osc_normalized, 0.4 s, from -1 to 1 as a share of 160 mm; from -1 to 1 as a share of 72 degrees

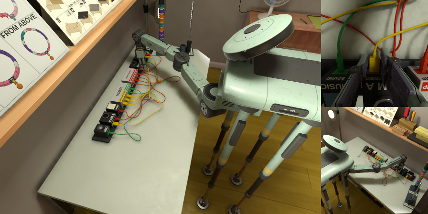R 777 -404 52, -8 0 -100, -8 100 0, 23. Base. Camera 267 786 984, 21 -65 -73, -95 -30 -1

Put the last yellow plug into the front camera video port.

[-0.022, -0.004, 0.106, 0.000, 0.000, 0.000, 0.62, 0.000, 0.000, 0.000]
